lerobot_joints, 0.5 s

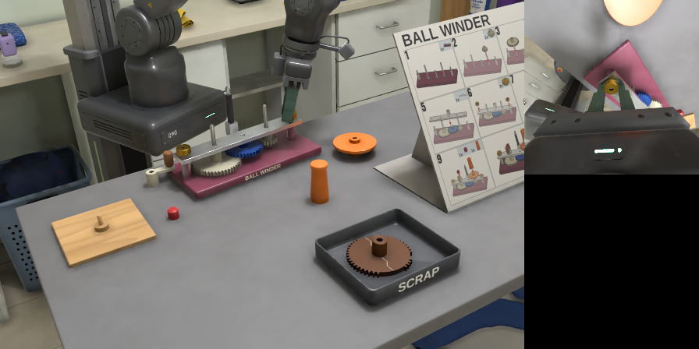R joints -6 38 92 -8 62 152, 500 -45 78, -18 -14 -97, 62 -78 0, 24. Torso joints 487. Camera 1176 -895 543, -58 65 -48, 77 63 -7
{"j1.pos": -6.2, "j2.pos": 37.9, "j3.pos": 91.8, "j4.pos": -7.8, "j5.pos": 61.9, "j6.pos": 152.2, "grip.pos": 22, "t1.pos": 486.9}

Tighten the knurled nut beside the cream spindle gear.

{"j1.pos": -4.3, "j2.pos": 38.7, "j3.pos": 89.4, "j4.pos": -3.0, "j5.pos": 64.9, "j6.pos": 171.0, "grip.pos": 0, "t1.pos": 486.8}
